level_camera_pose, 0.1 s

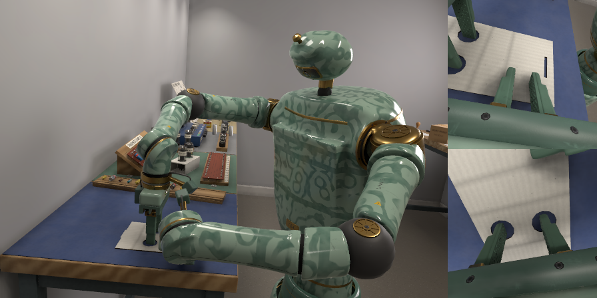R -135 409 754, -1 100 0, -4 0 -100, 50. L -40 403 710, 3 53 85, 100 0 -3, 22. Base. Camera 421, 2 24 97, 100 -8 0
R466602439499600500496500400050 L490601427503553585600500497022 B500500500

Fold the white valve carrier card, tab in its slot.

R466603438499600500496500400027 L490604427503555583600499497022
